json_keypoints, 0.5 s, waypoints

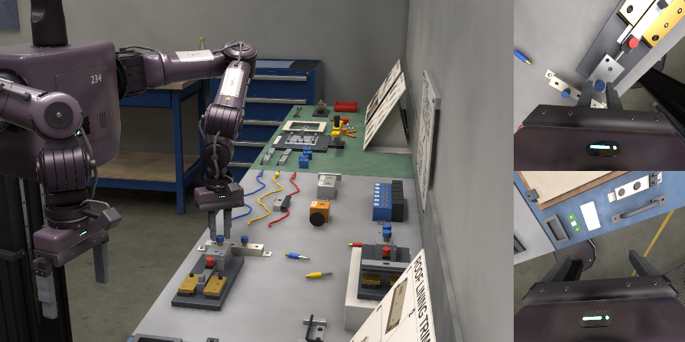R 384 -342 211, 0 0 -100, 0 -100 0, 110. L 343 198 86, 0 0 -100, -70 -72 0, 24. Base. Camera 1018 -998 694, -41 86 -31, 90 43 -1
{"right": {"points": [384.1, -342.2, 331.0, 383.9, -277.0, 211.1, 383.9, -407.0, 210.9]}, "left": {"points": [343.3, 197.9, 206.4, 327.7, 182.1, 86.4, 358.2, 213.7, 86.3]}, "base": [0.0, 0.0, 0.000]}

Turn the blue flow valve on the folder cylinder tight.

{"right": {"points": [384.2, -342.3, 330.9, 384.0, -277.2, 210.9, 384.0, -407.2, 210.8]}, "left": {"points": [343.7, 198.2, 206.3, 349.3, 176.9, 86.3, 337.5, 219.1, 86.3]}, "base": [0.0, 0.1, 0.001]}
